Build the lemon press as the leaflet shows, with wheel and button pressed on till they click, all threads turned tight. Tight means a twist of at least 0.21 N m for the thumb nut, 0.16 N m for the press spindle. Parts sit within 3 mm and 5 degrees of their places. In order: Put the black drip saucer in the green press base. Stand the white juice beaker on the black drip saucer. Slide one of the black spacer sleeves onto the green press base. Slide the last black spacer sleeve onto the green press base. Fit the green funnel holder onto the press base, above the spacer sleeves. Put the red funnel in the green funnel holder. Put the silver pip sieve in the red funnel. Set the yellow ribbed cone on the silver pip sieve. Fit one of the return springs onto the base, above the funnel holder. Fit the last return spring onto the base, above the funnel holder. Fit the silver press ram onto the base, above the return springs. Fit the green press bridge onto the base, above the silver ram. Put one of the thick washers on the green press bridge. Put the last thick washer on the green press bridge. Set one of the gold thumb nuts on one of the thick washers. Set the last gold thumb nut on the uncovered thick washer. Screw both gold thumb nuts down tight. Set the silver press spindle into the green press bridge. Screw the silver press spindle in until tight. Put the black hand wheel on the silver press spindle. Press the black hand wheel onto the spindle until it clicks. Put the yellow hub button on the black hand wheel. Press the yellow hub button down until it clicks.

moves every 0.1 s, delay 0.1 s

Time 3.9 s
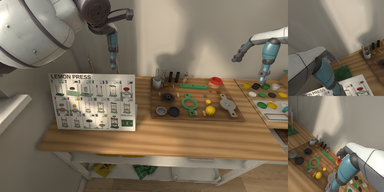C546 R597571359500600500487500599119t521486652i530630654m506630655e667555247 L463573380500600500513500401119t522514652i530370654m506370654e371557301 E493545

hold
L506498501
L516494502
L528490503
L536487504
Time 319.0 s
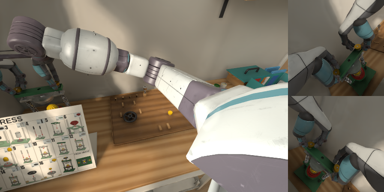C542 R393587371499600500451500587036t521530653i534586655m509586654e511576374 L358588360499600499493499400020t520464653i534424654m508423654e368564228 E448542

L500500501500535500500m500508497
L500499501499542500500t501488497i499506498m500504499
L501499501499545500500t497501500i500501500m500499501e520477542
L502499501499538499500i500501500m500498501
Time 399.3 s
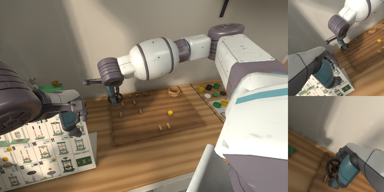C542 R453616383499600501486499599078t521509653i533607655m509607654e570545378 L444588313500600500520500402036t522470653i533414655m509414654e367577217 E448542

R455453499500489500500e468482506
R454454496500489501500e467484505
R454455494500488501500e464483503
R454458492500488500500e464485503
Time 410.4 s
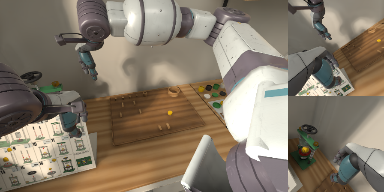C542 R438575374497600502441497581042t521526654i534589655m510589655e568534379 L443589313500600500520500402036t522470653i533414655m509414654e367578217 E448542

R555533510
R554534510500501499500
R554535510500501499500
R553535510499502499500
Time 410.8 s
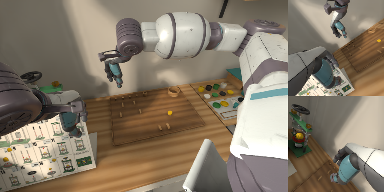C542 R465591379498600502443498582042t521526654i534589655m510589655e594541370 L443588313500600500520500402036t522470653i533414655m509414654e367578217 E448542

R553535510
R553535509500501500500e549505464
R553535508500501500500e548505460
R553534507500502500500e543503459
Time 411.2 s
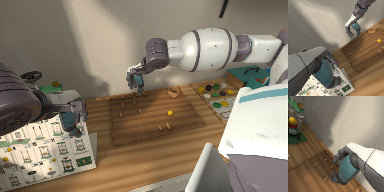C542 R489606383499600501445498583042t521526654i534589655m510589655e617543354 L443588313500600500520500402036t522470653i533414655m509414654e367578217 E448542

R554534507e539499458
R555535505500501499500e536499457
R555535504
R553535502499501500500
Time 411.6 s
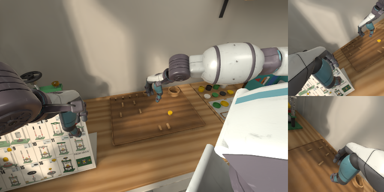C542 R512621385500600501446499584042t521526654i534589655m510589655e635543336 L443588313500600500520500402036t522470653i533414655m509414654e367577217 E448542

R549534501499501500500
R543534500500501499500e517497472
R532533500e510503482
R520530499
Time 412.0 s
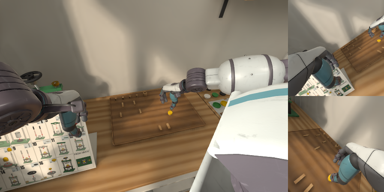C542 R532637386500600501447499585042t521526654i534589655m510589655e645541321 L443588313500600500520500402036t522470653i533414655m509414654e367578217 E448542

R510524500
R503518500
R500510500
hold
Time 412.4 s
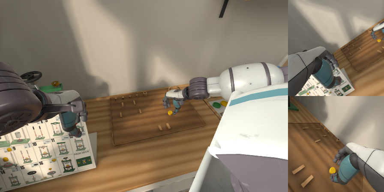C542 R537646386501600501447500585042t521526654i534589655m510589655e646542320 L443588313500600500520500402036t522470653i533414655m509414654e367578217 E448542

hold
hold
hold
R500508501
R500515501t500504500i500497500m500498500
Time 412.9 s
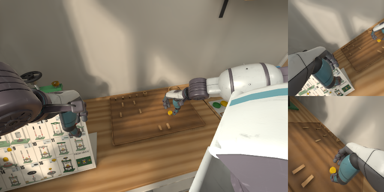C542 R536646386501600501447500585042t521526654i534589655m510589655e645543320 L443588313500600500520500402036t522470653i533414655m509414654e367578217 E448542

R499516501t500508500i500493500m500494500
R499511500t500510500i500490500m500491500
R500506500t500511500i500490500m500489500e500506500
R501502500t500505500m500494500e502505497
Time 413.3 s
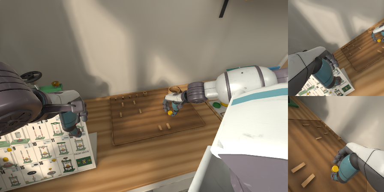C542 R536652386501600501447500585029t521534654i534582655m510583655e644544323 L443588313500600500520500402036t522470653i533414655m509414654e367578217 E448542

Rt500499499i500494499e501503498
Rt500506498i500498499m499497498
Rt501511497i499497499m499495498
Rt501515496i499496498m499494497
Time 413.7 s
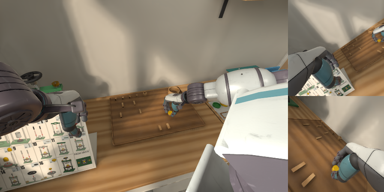C542 R536653386500600501447500585021t521535653i534575655m509579655e644546322 L443588313500600500520500402036t522470653i533414655m509414654e367578217 E448542

Ri499495498
Rm500493497
hold
hold
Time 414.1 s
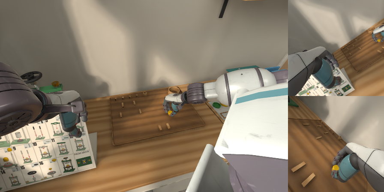C542 R536653386501600501447500585019t522538653i533575654m509578654e644546322 L443588313500600500520500402036t522470653i533414655m509414654e367578217 E448542

R500492500
R499484500
R493476500
R485471499
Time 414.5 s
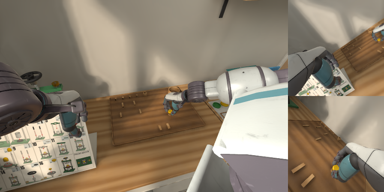C542 R536650386501600501447500585019t522538653i533575654m509578654e645545321 L443588313500600500520500402036t522470653i533414655m509414654e367578217 E448542

R474466498
R463463498500501500500e489502519
R455461498e483507527
R451461497
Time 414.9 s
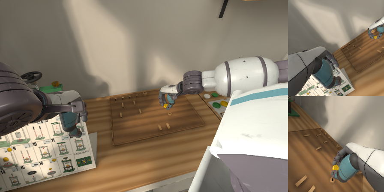C542 R526635385500600501448499585019t522538653i533575654m509578654e642543325 L443588313500600500520500402036t522470653i533414655m509414654e367578217 E448542

R449462496
R447463496
R447463496
R447464496
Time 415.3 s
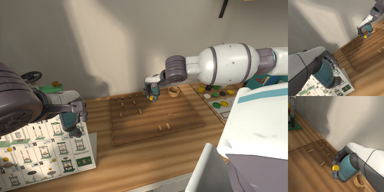C542 R504618384500600501448499586019t522538653i533575654m509578654e630545342 L443588313500600500520500402036t522470653i533414655m509414654e367578217 E448542

R446465495
R446465495
R446466495
R445467495
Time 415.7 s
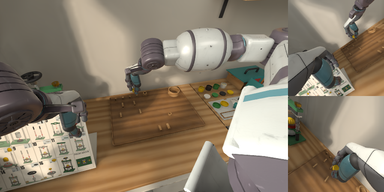C542 R480603382500600501448499586019t522538653i533575654m509578654e610543360 L443588313500600500520500402036t522470653i533414655m509414654e367578217 E448542

R445467495t499512497e443489532
R445467494e443485528
R445468493e440482523
R445469493e439482519
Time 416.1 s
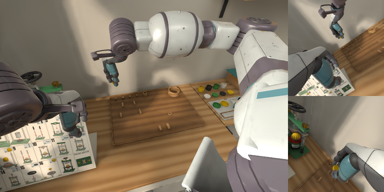C542 R457588379500600500448500586019t521538653i533575654m509578654e585538373 L443588313500600500520500402036t522470653i533414655m509414654e367578217 E448542

R444469493e441482516
R444472492
R443470492
R442468492
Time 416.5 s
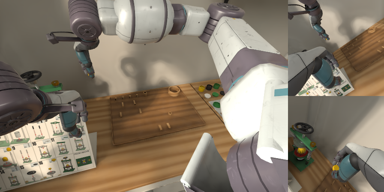C542 R433574376501600500448500586019t521538653i533575654m509578654e559530380 L444588312500600499520499402036t522470653i533414655m509414654e368578217 E448542

R443476491e441482500
R442476491e442481496
R440478490e441484493
R440485490e442489490
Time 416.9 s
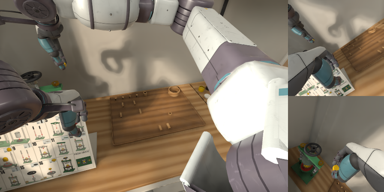C542 R407562372500600500448500586019t521538653i533575654m509579654e531523380 L443588313500600500520500402036t522470653i533414655m509414654e367577217 E448542

R444492490e447493489
R450499491e454497488
R463508494501500502500e466503491
R476516497e480506495
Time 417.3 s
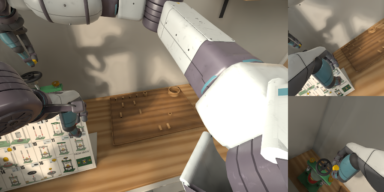C542 R383558367501600500448500586019t521538653i533575654m509579654e507519375 L443588313500600500520500402036t522470653i533414655m509414654e368578217 E448542

R488519499
R496515501
R500509501
R501504500
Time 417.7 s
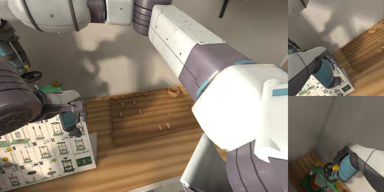C542 R375564366499600501448499586019t521538653i533575654m509579654e501521374 L443588313500600500520500402036t522470653i533414655m509414654e367578217 E448542

hold
hold
hold
R500501500499499500500
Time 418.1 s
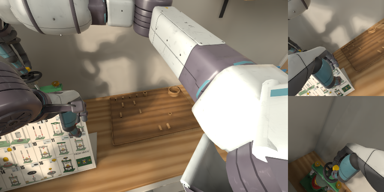C542 R375565366499600501448499586019t521538653i533575654m509579654e501522374 L443588313500600500520500402036t522470653i533414655m509414654e367578217 E448542

R500502499
R500502499
hold
R500503500499500499500
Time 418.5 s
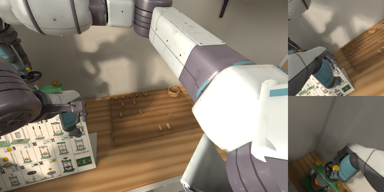C542 R375566366499600500448499585019t521538653i533575654m509579654e501523374 L443588313500600500520500402036t522470653i533414655m509414654e367578217 E448542

R500507500
R499508500500500500500
R500507500
R500504500
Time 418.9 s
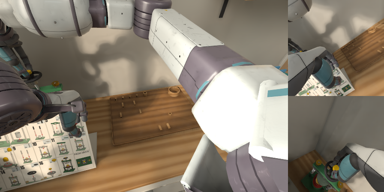C542 R375568366500600499448500585019t521538653i533575654m509579654e501524374 L443588313500600500520500402036t522470653i533414655m509414654e367578217 E448542

hold
hold
R500502500
R500503499t501510498i500497500m500494498
Rt500503499i500499500m500498499
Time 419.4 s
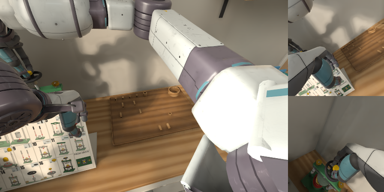C542 R375569366499600499448500585019t521538653i533575654m509579654e501525374 L443588313500600500520500402036t522470653i533414655m509414654e367578217 E448542

Rt500499500i500500499m499500500
Ri500500499m500501500
Rt500499500i500501500
Rt500499500i500501500m500501500
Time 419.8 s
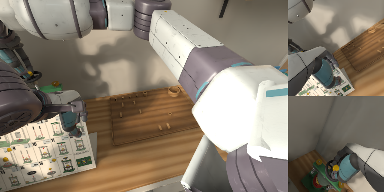C542 R375570366499600499448500585022t521536653i534576654m509580655e501525374 L443588313500600500520500402036t522470653i533414655m509414654e367578217 E448542

Rt500497500i499503500m500503500
Rt500495500i499508500m500506499
hold
Rt501497500i500505500m500502500
